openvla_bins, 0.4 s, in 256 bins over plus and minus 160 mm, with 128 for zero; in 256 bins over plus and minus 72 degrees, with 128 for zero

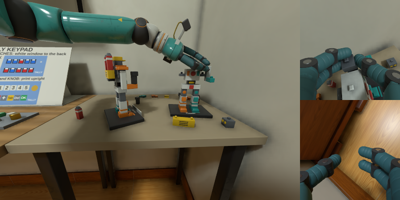R 171 744 -161, -17 92 -35, -57 20 80, 25, tips 0 -22 145, 12 21 147, -12 21 147. L 179 -113 334, 89 44 7, -25 62 -74, 8, tips 0 14 146, 12 -6 144, -12 -16 146. Base. Head 16 17. Camera 939, 0 -96 -29

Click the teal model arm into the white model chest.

128 128 128 128 128 128 52 128 128 128 128 128 128 128 128 128 128 129 129 126 128 133 0 128 128 128 128 128 128 128 128 128 128 128 128 128 128
